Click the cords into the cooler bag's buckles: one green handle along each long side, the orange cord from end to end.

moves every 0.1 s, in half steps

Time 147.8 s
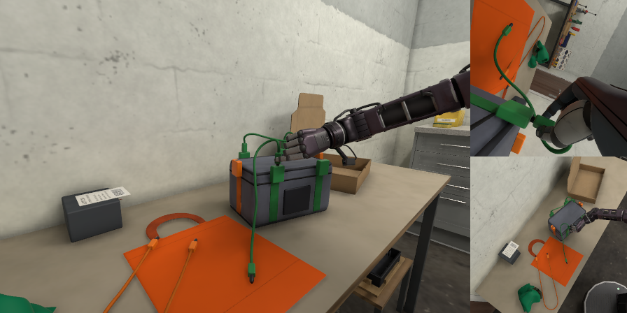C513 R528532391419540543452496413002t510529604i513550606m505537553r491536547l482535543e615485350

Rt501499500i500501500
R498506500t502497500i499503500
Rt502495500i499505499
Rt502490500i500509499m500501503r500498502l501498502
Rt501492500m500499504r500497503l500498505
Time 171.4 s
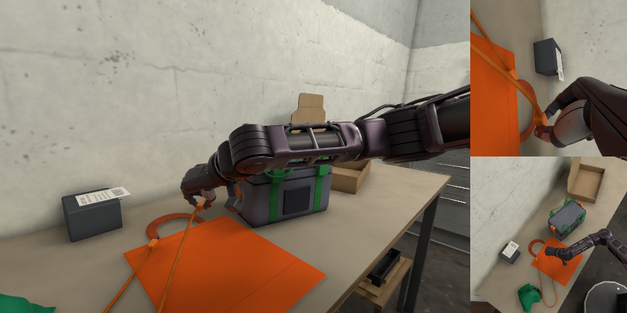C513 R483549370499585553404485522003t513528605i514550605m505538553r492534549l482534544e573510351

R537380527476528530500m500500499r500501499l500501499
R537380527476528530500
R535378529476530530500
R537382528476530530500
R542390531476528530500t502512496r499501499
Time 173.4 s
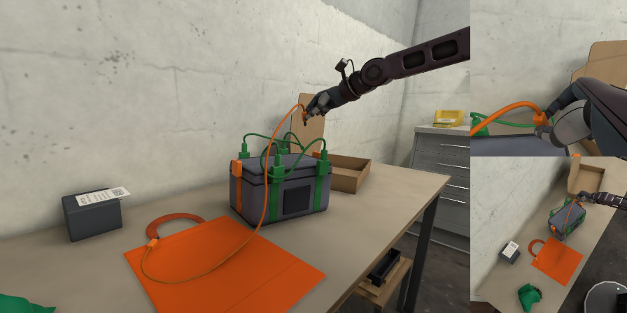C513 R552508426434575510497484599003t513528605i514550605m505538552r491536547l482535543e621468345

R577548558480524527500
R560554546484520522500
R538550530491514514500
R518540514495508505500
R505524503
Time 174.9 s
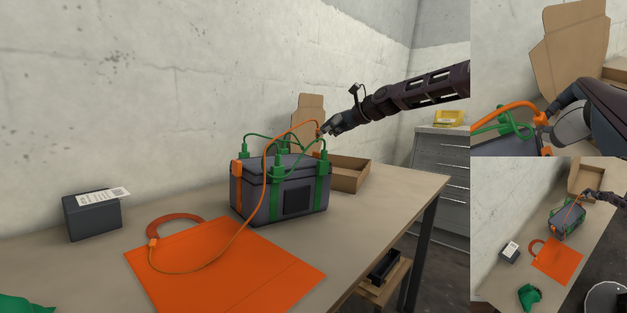C513 R568522439423563512515499599003t513528605i514550605m505538552r491536547l482535543e620481348

R499496496
hold
R499498494
R498504482499500506500
R499508469500500510500
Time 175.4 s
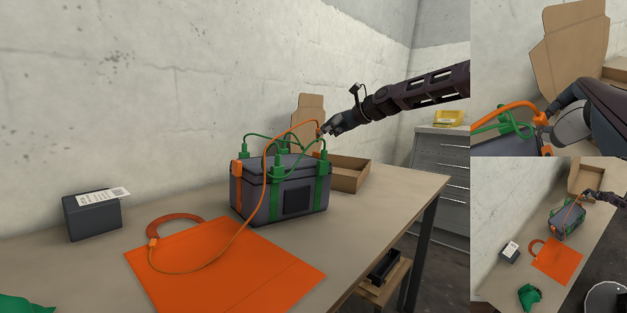C513 R568522439423563512515499599003t513528605i514550605m505538552r491536547l482535543e621481347

R500516471500500508500
R498520484
R497522495
R496520499t503512496
R498518498
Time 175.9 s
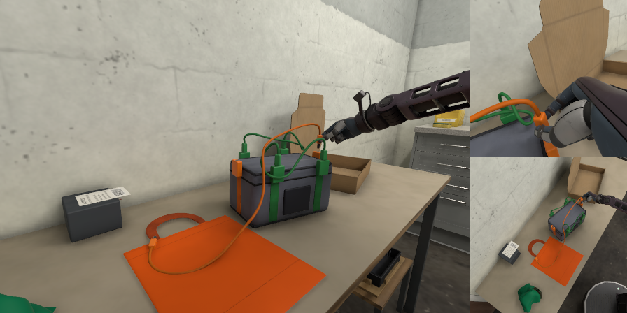C513 R568526435420559512515500599003t513528605i514550605m505538552r491536547l482535543e623484346

R497514497
R499512496
R498510498
R500506498
hold
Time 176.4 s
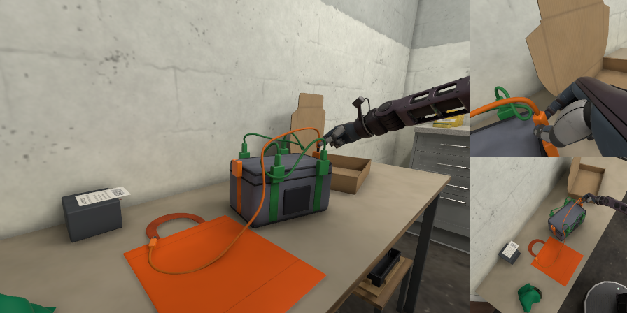C513 R568530435420559512515500599003t514529605i514550605m505538552r491536547l482535543e623486346

hold
hold
R495506497t501513495i502486494
R495512497t501515495i502484494
R495516497t501515494
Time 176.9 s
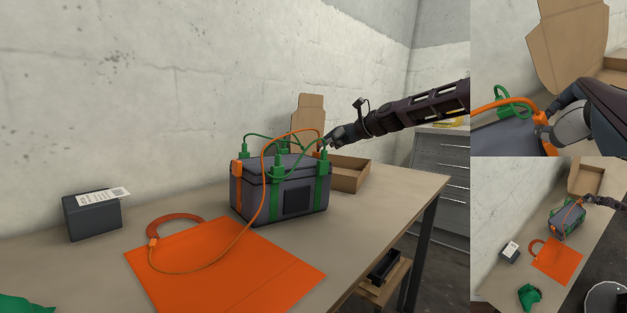C513 R568531435420559512515500599003t514528604i513550605m505538552r491536547l482535543e623486346

R497518497t501516494
Ri503484494
hold
hold
Rt499515495
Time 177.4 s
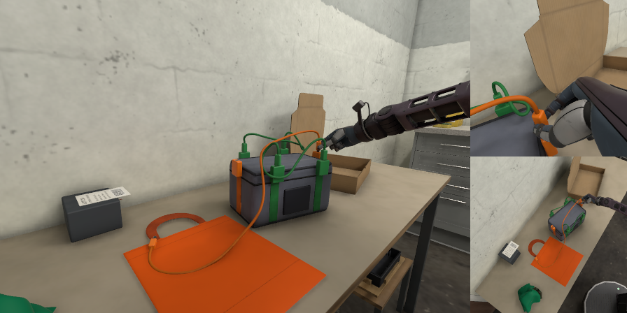C513 R568532435420559512515500599002t516529604i514550605m505538552r491536547l482535543e622488346

hold
R498500498
hold
R498500498500500500500
hold
R498498498
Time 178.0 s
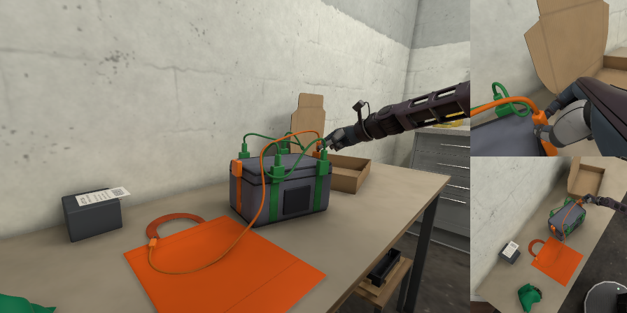C513 R568532435420559512515500599003t515529604i514550605m505538552r491536547l482535543e622488346

hold
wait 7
Rt499510497i501490496
R497504497t500502500i500498500
R495506497t500498500i500502500
R495506497t500496500i500504500
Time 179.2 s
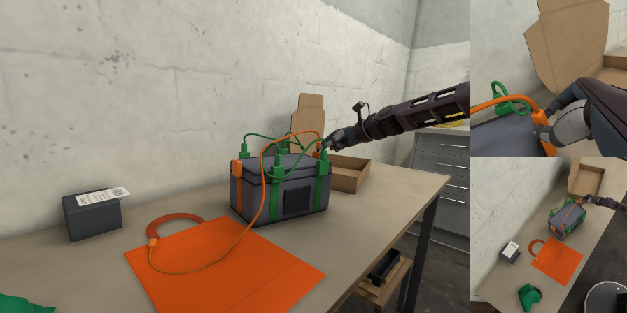C513 R568533435420559512515500599005t515527605i514552606m505538552r491536547l482535543e622488346

Rt499492499i500507499m500500501r500499501l500499501
Rt498491500i499509500m500500502r500498503l500500502
Rt498494500i499506500m500499507r500499505l500499503
Rt499498500m500499507r500499504l501498505
R499494496m500499506
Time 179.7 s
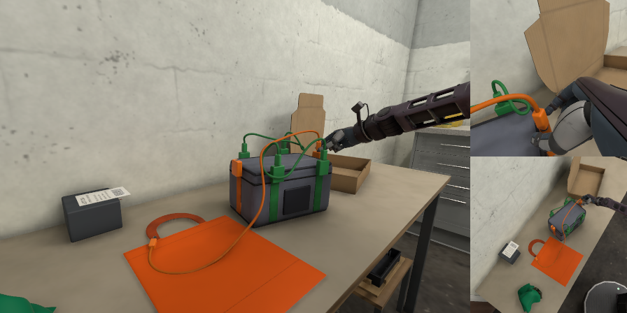C513 R568533435420559512515500599017t513519605i513560605m505536559r491534552l482533547e622488346

R499486496m500500504r500500502l500500502
R499476496m500500502r500500502l500500501
R498464492m500500502l500500502
R497458488r500500502
R498464480t499500500r500500502
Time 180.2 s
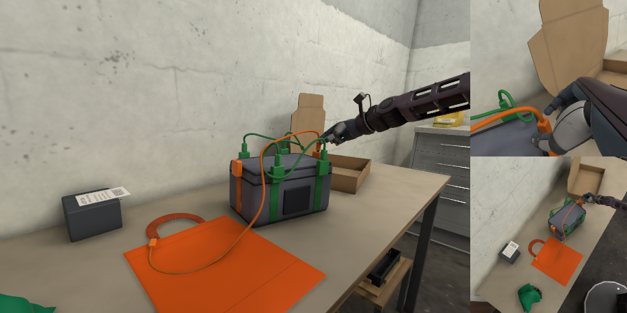C513 R568526434420559512515500599016t513519604i513560605m505536562r491534554l482533550e624484346

R497476476
R498494480
R497508486
R498520492
R497528495
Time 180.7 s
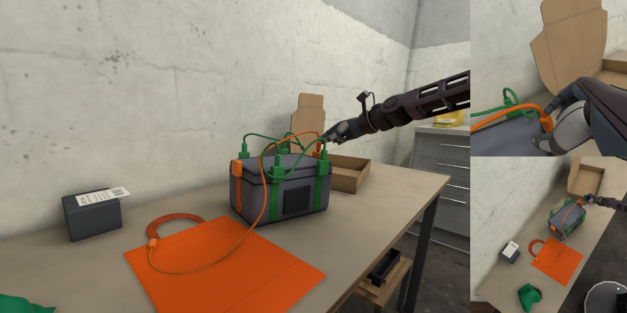C513 R568526431420559513516500599017t512519604i513560605m505536562r491534555l482533550e627481344

R495534495i499499500
R491540498
R489536498
R489528498i496497500
R487528499i495496500
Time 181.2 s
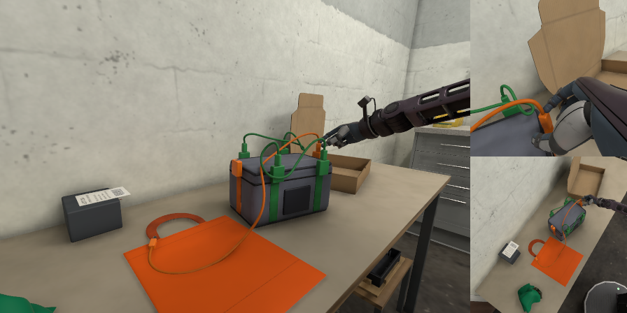C513 R569529431419557515517498599017t512519604i516562605m505536562r491534555l482533550e626485344

R487518499
R491496498i495496500
R493482495i495496500
R495484495i496495499
hold
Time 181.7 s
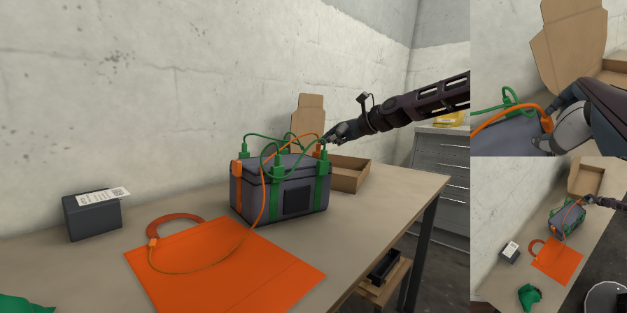C513 R568527431420559513516500599017t512519604i512561606m505536562r491534555l482533550e627481344

hold
Ri499495499
R497496497
R503490495i499494499
R513482493
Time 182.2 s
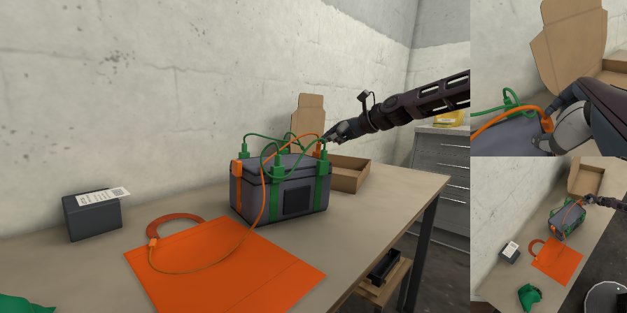C513 R569526430420559512515500599016t512519604i512558605m505536562r491534555l482533550e627481344

R530466489i499495499
R544448488i499500500
R543434482503494497500i500503500
R531430473507486494500
R507442459512474489500
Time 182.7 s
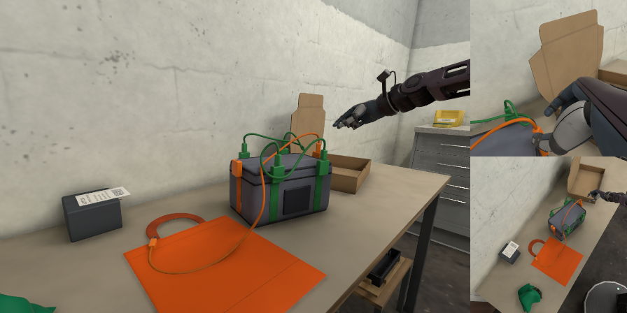C513 R577512426421561509510497599016t512519604i512559605m505536562r491534555l482533550e634476338

R488456449515462484500
R470470441518454481500i500501500
R463476437520450481500
R460476433522450481500
R460476433522450481500
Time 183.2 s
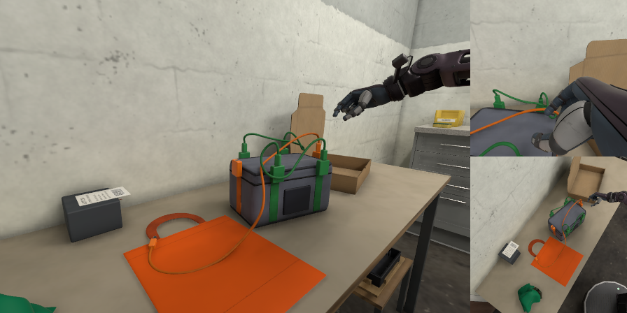C513 R571506411431572492470482594016t512519604i513560605m505536562r491534555l482533550e639478334

R458476434522450481500
R459478436522450481500
R455484438522450481500
R450490444522448481500
R442500452520448481500
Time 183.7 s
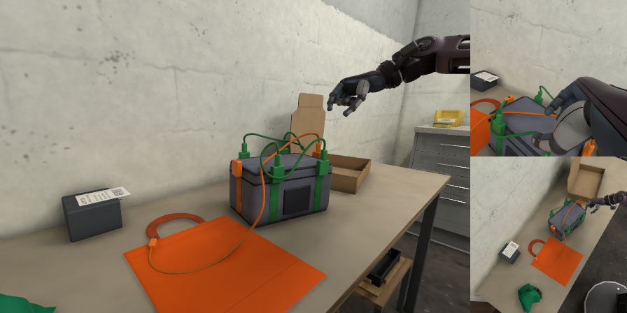C513 R562502396450585482432474568016t512519604i513560605m505536562r491534555l482533550e638480334

R433510458520450479500
R428516463522450479500
R427520465522450479500
R427520465522450481500
R427520465520450481500
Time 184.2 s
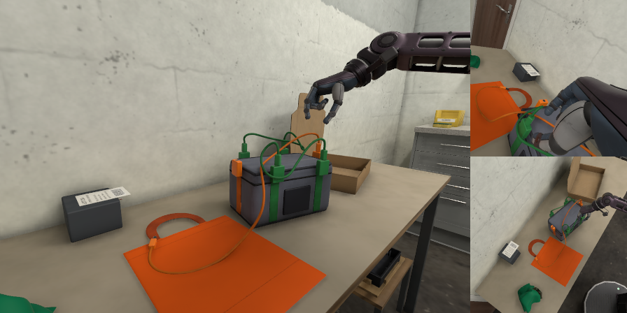C513 R546507387473595483407479529016t512519604i513560605m505536562r491534555l482533550e628480343

R428520465520450481500
R428522463522450481500
R428522463522452481500
R428522463522452481500
R423524460523460483500
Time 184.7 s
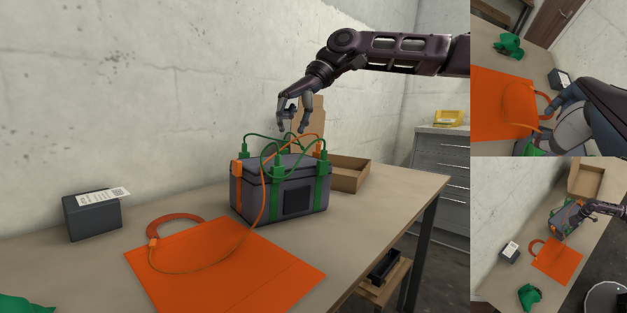C513 R529513379494600494401493486016t512519604i513560605m505536562r491534555l482533550e611481352

R417526457526470486500
R408528449527484494500
R402530446529494500500
R398536447530502504500
R395542452530506506500
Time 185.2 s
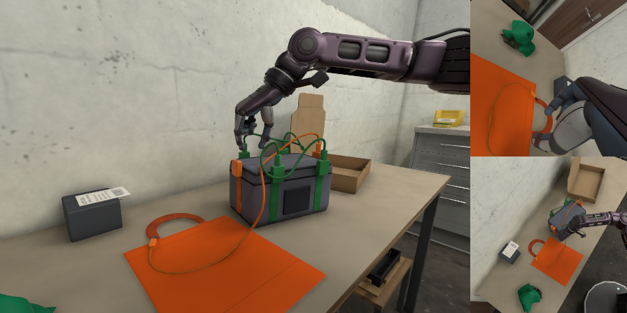C513 R506521368498598517403502477016t512519604i513560605m505536562r491534555l482533550e596483356

R394550467528508506500
R395558479530508507500e417518504
R395566489530508506500
R397568497530508507500
R397570499530508506500
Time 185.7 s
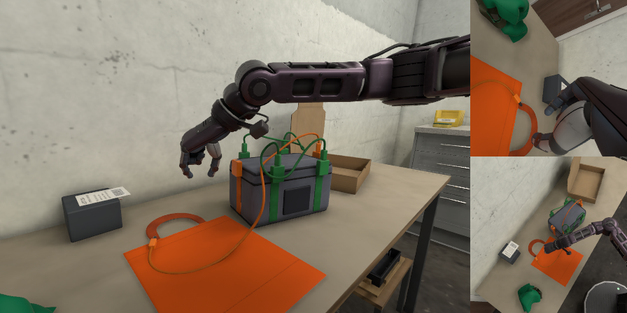C513 R481535365495591540401502483016t512519604i513560605m505536562r491534555l482533550e574488356

R398572501532508507500
R400572500530508506500
R404572501530506506500
R418572502526506504500
R439572502521504503500
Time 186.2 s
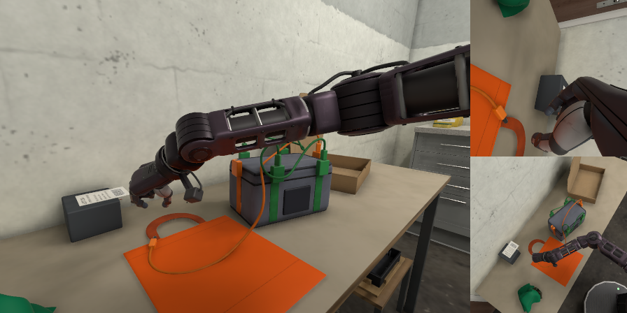C513 R458552365494580560401501488016t512519604i513560605m505536562r491534555l482533550e550500347

R466562502513504503500
R486546501
R498526502
hold
R502500500
